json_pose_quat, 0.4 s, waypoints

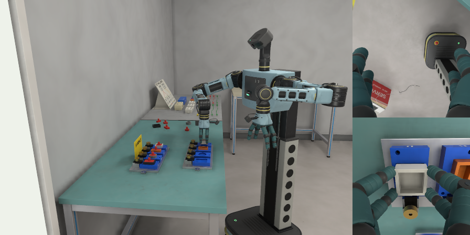R 415 -77 62, 0 0 -100, 50 86 0, 38, tips 18 -27 130, 19 27 131, -19 27 131, -19 -27 131. L 373 400 199, 0 0 -100, 0 -100 0, 112, tips 19 66 131, 19 -66 131, -19 -66 131, -19 66 131. Base. Camera 1151 1347 621, -35 -90 -25, -93 37 -3
{"right": {"position": [0.415, -0.077, 0.062], "rotation": [0.000, 0.261, 0.965, 0.000], "gripper": 0.038, "thumb": [0.018, -0.027, 0.130], "index": [0.019, 0.027, 0.131], "middle": [-0.019, 0.027, 0.131], "ring": [-0.019, -0.027, 0.131]}, "left": {"position": [0.373, 0.400, 0.199], "rotation": [0.000, 1.000, 0.001, -0.001], "gripper": 0.112, "thumb": [0.019, 0.066, 0.131], "index": [0.019, -0.066, 0.131], "middle": [-0.019, -0.066, 0.131], "ring": [-0.019, 0.066, 0.131]}, "base": [0.000, 0.000, 0.000]}

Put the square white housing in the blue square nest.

{"right": {"position": [0.416, -0.079, 0.057], "rotation": [-0.001, 0.261, 0.965, 0.009], "gripper": 0.023, "thumb": [0.018, -0.010, 0.125], "index": [0.019, -0.001, 0.120], "middle": [-0.019, -0.002, 0.120], "ring": [-0.019, 0.001, 0.120]}}
